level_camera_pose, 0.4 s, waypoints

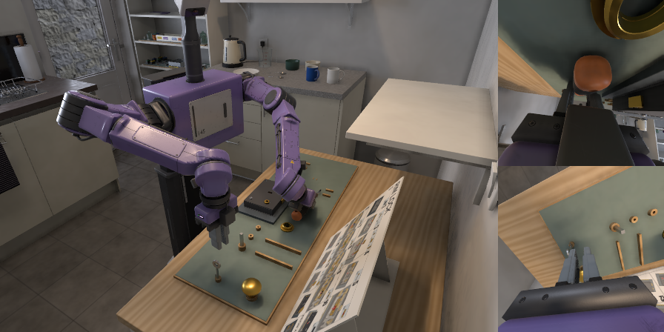R -88 562 603, 0 100 0, 67 0 75, 13. L 177 650 870, 38 73 57, -83 0 56, 27. Base. Camera 679, -1 50 87, 100 3 0
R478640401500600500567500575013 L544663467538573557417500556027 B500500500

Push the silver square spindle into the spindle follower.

L543652468536576555417500556001
